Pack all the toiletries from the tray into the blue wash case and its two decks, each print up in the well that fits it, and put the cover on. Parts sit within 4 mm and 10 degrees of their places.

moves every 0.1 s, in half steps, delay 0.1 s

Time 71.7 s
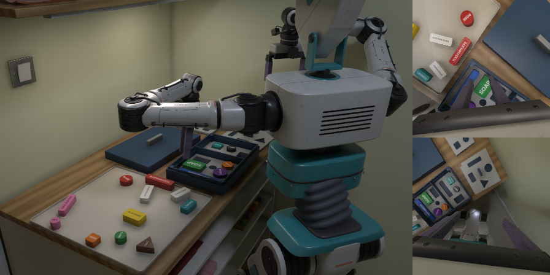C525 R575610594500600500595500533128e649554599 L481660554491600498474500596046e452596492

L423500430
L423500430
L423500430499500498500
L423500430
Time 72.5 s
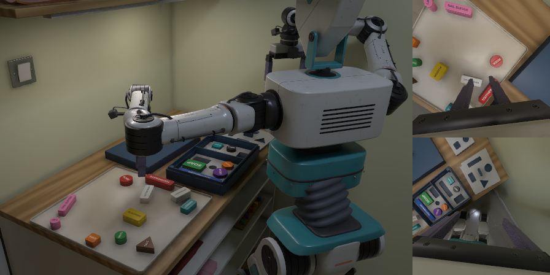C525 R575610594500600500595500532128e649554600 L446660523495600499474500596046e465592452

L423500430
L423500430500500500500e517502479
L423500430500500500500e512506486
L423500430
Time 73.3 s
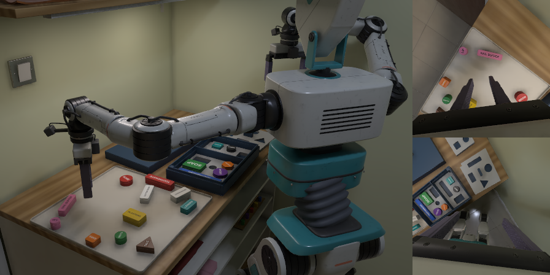C525 R575610594500600500595500532128e649554600 L409661490499600500475500597046e469592445

L424510435500500500500
L432524442
L445538452
L467538470
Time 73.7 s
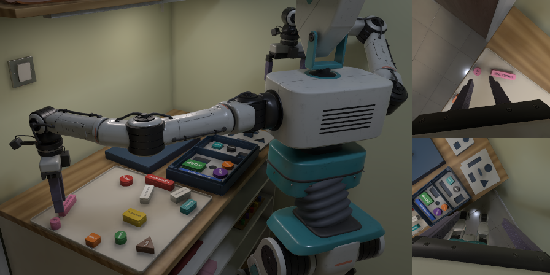C525 R575610594500600500595500532128e649554600 L395664478500600500475500597046e466592450

L485530491498500501500
L496518501
L498506501
hold
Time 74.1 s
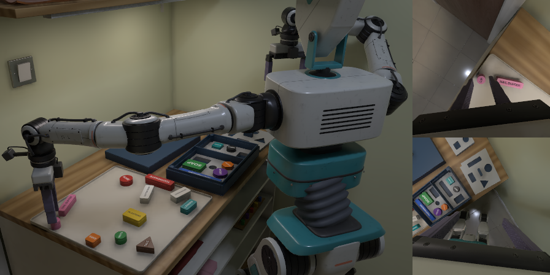C525 R575610594500600500595500532128e649554600 L392670476500600500475500597046e463593454

hold
L503510500500502500500
L504520502
L503524500
L501522502
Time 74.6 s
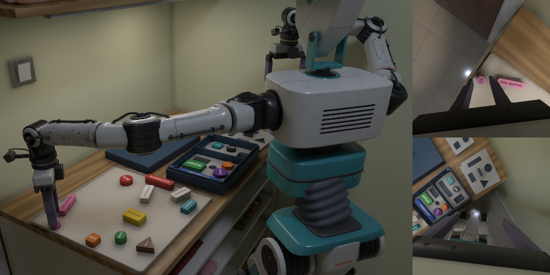C525 R575610594500600500595500532128e649554600 L392672476500600500476500597046e463593454

L500514500
L500508500
hold
hold
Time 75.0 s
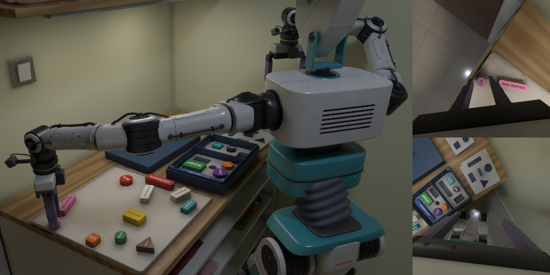C525 R575610594500600500595500532128e649554600 L393676476500600500476500597046e463593454

hold
L500500500500500500477
hold
hold
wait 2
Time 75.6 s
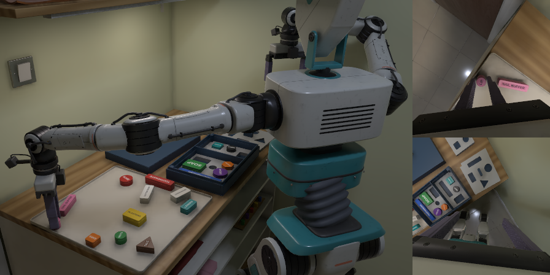C525 R575610594500600500595500532128e649554600 L393676476500600500476500597027e463593454

hold
L500500500500500500496
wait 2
L500486500500500500504
L501470502e504502489
L515448509502506499500e512504480
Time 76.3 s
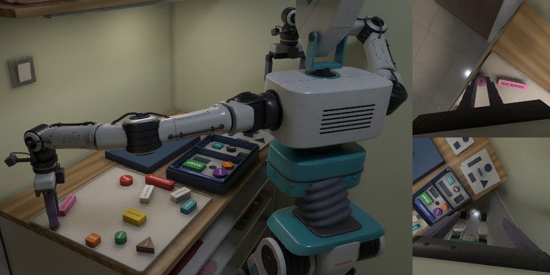C525 R575610594500600500595500532128e649553600 L393672476500600500476500597027e464593453

Re500500500 L529434521502510499500e518494474
L549440538500512500500e523492467
L572456553500514500500
L581474561502516499500
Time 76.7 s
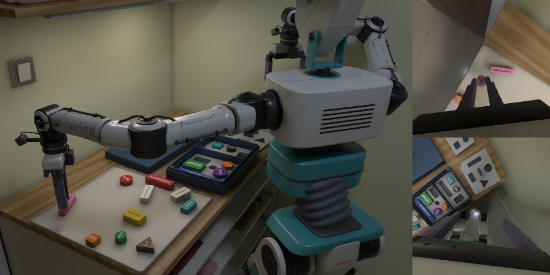C525 R575610594500600500595500532128e649553600 L401661482499600500484500599027e467593448

L583488562500516497500
L586496565500514497500
L586500565500514497500
L586502565500514497500e507502492
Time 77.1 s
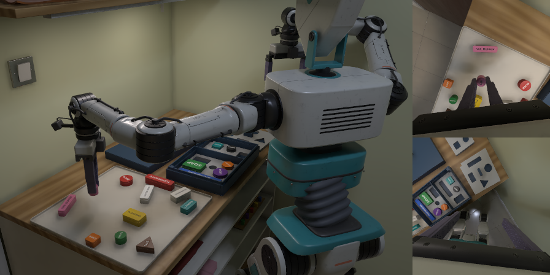C525 R575610594500600500595500532128e649553600 L420658496499600500495500600027e472591442

L586502565500514497500e498508501
L586502565502516496500
L586502565502516496500
L586502565502514499500
